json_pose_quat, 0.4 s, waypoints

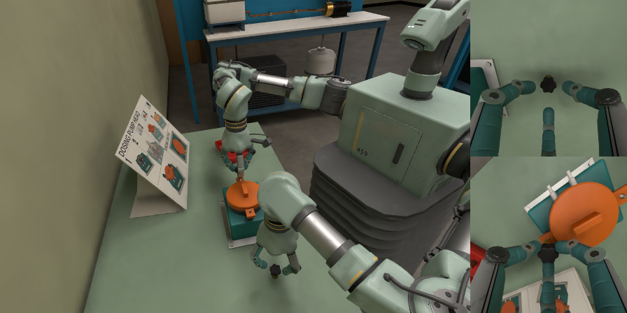R 404 -233 157, 0 0 -100, 99 15 0, 24, tips 0 -20 146, 17 9 146, -17 9 147. L 457 37 72, 0 0 -100, -20 98 0, 44, tips 0 30 147, 26 -15 147, -26 -15 147. Base. Camera 679 316 669, -35 -72 -60, -88 48 -7
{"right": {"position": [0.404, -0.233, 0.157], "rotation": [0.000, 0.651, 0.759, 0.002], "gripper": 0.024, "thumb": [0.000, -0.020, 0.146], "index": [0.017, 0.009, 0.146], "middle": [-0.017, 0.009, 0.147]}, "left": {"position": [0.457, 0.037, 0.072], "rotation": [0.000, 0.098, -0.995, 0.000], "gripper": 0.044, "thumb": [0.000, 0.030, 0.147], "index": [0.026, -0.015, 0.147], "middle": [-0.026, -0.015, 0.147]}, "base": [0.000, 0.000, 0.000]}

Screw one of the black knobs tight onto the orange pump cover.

{"right": {"position": [0.404, -0.233, 0.153], "gripper": 0.008, "thumb": [0.000, -0.011, 0.142], "index": [0.005, 0.003, 0.141], "middle": [-0.004, 0.001, 0.140]}, "left": {"rotation": [0.000, 0.106, -0.994, 0.000]}}
